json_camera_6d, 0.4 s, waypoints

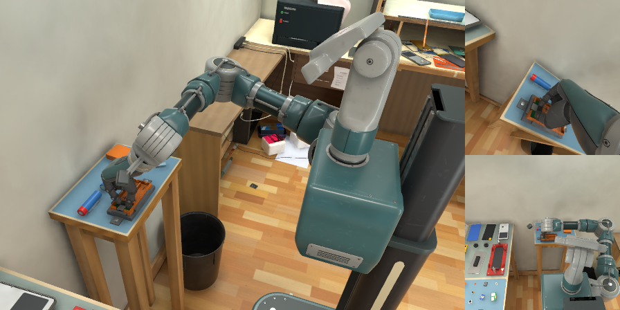R -255 107 861, -3 79 61, -93 -25 27, 3, tips 15 35 124, 16 61 126, 7 45 62, -10 43 55, -22 42 51. Base. Camera 661, 5 -79 -62
{"arm": {"position": [-0.255, 0.107, 0.861], "rotation": [-0.361, 0.560, -0.746, -0.932, -0.245, 0.267], "gripper": 0.003, "thumb": [0.015, 0.035, 0.124], "index": [0.016, 0.061, 0.126], "middle": [0.007, 0.045, 0.062], "ring": [-0.010, 0.043, 0.055], "little": [-0.022, 0.042, 0.051]}, "base": [0.000, 0.000, 0.000]}

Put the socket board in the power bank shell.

{"arm": {"position": [-0.255, 0.107, 0.861], "rotation": [-0.361, 0.560, -0.745, -0.932, -0.245, 0.267], "gripper": 0.006, "thumb": [0.015, 0.033, 0.124], "index": [0.016, 0.062, 0.126], "middle": [0.007, 0.045, 0.062], "ring": [-0.010, 0.044, 0.055], "little": [-0.021, 0.041, 0.051]}, "base": [0.000, 0.000, 0.000]}
